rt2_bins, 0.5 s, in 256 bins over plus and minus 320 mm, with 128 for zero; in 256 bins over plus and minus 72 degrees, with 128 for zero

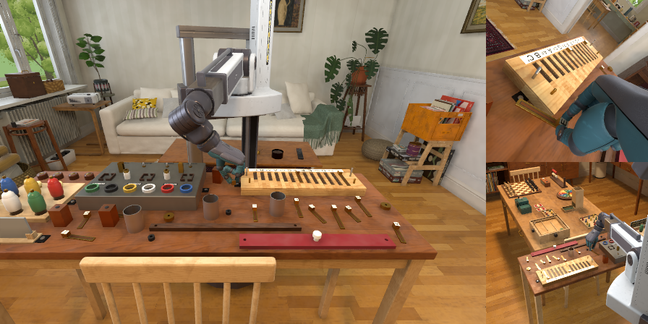R 555 -171 69, 0 1 -100, 11 99 1, 0, tips 16 43 121, 16 65 122, 7 35 79, -8 28 66, -17 31 58. Base. Camera 1140 -352 426, -84 31 -44, 34 94 2

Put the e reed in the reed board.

0 140 154 134 119 133 47 255 128 128 128 128 128 128 128 128 126 128 128 127 128 128 128 128 128 128
